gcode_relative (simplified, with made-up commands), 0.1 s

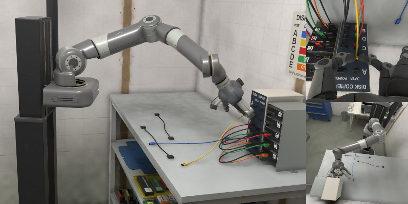R 818 -142 172, 64 20 -74, -29 96 0, 6, tips 0 -16 158, 30 124 157, 0 14 160, -30 125 157. Base. Camera 430 -1663 613, 0 97 -26, 100 1 5

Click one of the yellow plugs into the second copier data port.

G91 G1 X-3.6 Y-1.5 Z3.3 A0.0 B0.0 C0.0 S20.8
M100 (thumb) 0.0 -2.5 -0.1
M100 (middle) 0.0 1.0 0.0
M100 (base) 0.2 0.0 0.0
